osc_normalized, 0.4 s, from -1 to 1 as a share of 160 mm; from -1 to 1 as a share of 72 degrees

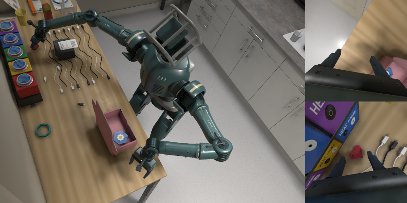R 400 -785 49, 22 -39 -89, -86 -51 0, 66. L 444 301 146, 26 3 -97, 11 -99 0, 88. Base. Camera 824 510 1415, -46 -30 -83, -73 66 17

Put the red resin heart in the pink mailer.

[0.036, -0.037, -0.169, -0.007, -0.005, 0.000, -0.21, 0.000, 0.000, 0.000, 0.000, 0.000, 0.000, -0.60, 0.000, 0.000, 0.000]
